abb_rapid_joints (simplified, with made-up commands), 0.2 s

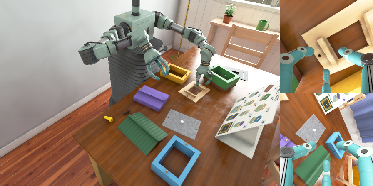R joints 106 70 -85 135 -150 100 -83, 504 -326 277, 76 -7 -64, 28 -87 41, 50, tips 0 -33 146, 28 17 146, -28 17 146. L joints 80 13 -79 68 -142 110 -79, 613 58 51, 9 -1 -100, -12 -99 0, 60, tips 0 38 147, 33 -19 147, -33 -19 147. Torso joints 265. Base. Camera 865 -974 807, -46 58 -68, 77 64 3
T_ROB_R: MoveAbsJ [106.2,69.8,-85.4,135.3,-150.0,99.9,-82.7], v10, fine, tool0;
T_ROB_R: g_MoveTo 49.5;
T_ROB_R: Set_thumb [0.0,-32.8,146.5];
T_ROB_R: Set_index [28.2,16.6,146.4];
T_ROB_R: Set_middle [-28.2,16.6,146.4];
T_ROB_L: MoveAbsJ [80.1,12.7,-79.0,67.9,-142.1,110.3,-78.9], v10, fine, tool0;
T_ROB_L: g_MoveTo 60.5;
T_ROB_L: Set_thumb [0.0,38.4,146.9];
T_ROB_L: Set_index [33.0,-18.9,146.6];
T_ROB_L: Set_middle [-33.1,-19.3,146.6];
Set_torso [265.3];
Set_base [0.0,0.0,0.0];

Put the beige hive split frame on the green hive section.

T_ROB_R: g_MoveTo 50.1;
T_ROB_R: Set_thumb [0.0,-33.4,146.9];
T_ROB_R: Set_index [28.8,17.0,146.9];
T_ROB_R: Set_middle [-28.8,17.0,146.9];
T_ROB_L: g_MoveTo 47.1;
T_ROB_L: Set_thumb [0.0,30.2,144.9];
T_ROB_L: Set_index [24.1,-14.2,144.1];
T_ROB_L: Set_middle [-24.2,-14.0,144.1];
Set_base [0.0,0.1,0.0];
